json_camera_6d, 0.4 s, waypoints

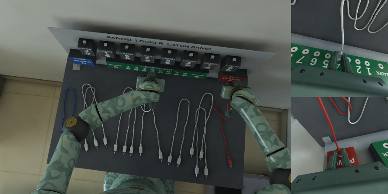R 373 -50 1126, 8 -33 94, -99 -12 4, 13. L 27 -89 1137, 6 -35 93, -99 -12 2, 13. Base. Camera 1203, 0 -21 -98
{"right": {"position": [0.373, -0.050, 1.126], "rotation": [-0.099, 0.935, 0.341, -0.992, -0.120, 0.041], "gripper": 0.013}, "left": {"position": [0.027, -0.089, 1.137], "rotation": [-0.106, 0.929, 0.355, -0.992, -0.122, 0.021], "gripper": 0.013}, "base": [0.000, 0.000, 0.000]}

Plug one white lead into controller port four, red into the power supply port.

{"right": {"position": [0.374, -0.057, 1.130], "rotation": [-0.100, 0.930, 0.353, -0.992, -0.122, 0.040], "gripper": 0.000}, "left": {"position": [0.028, -0.098, 1.140], "rotation": [-0.106, 0.924, 0.366, -0.992, -0.122, 0.020], "gripper": 0.000}, "base": [0.001, 0.000, 0.001]}
